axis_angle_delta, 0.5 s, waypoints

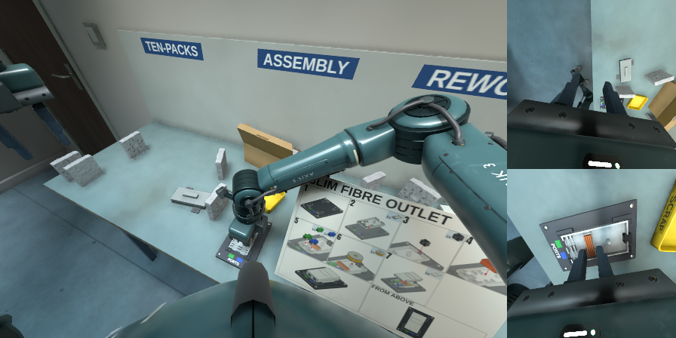R 361 13 32, 1 1 -100, 91 -42 0, 19. L 391 382 326, 1 -1 -100, 77 -64 1, 45. Base. Head 0 43. Camera 112 0 524, 73 0 -68, 0 -100 0

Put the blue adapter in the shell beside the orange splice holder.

right position: 0.0 0.0 0.7; rotation: -0.82 0.58 -0.03 0.1; gripper: 1.9
left position: 0.0 0.0 0.0
base: 0.0 0.0 0.0
